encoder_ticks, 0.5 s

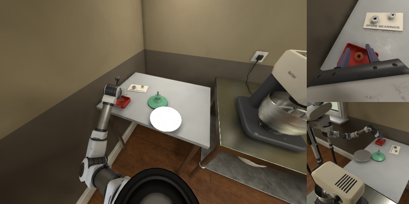R joints -71 53 56 104 143 79 -20, 834 290 931, 73 17 -66, 24 -97 0, 46. Torso joints 606. Camera 252 6 1403, 73 5 -68, 7 -100 0
1237,2656,2690,3232,3672,2949,1825,46,606

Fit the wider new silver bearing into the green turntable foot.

1417,2743,2676,3025,3711,2874,1766,49,606
